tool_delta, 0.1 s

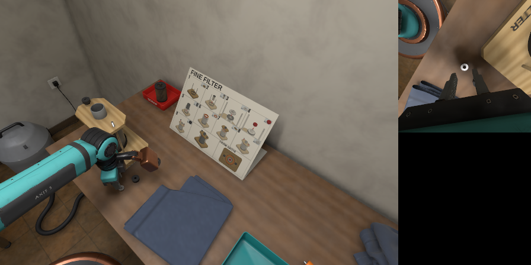R -288 772 414, 0 100 0, -17 0 98, 36. Base. Camera 1654, 1 76 65, 100 -1 0

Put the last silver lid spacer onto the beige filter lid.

R500500519500499495500 B500500500
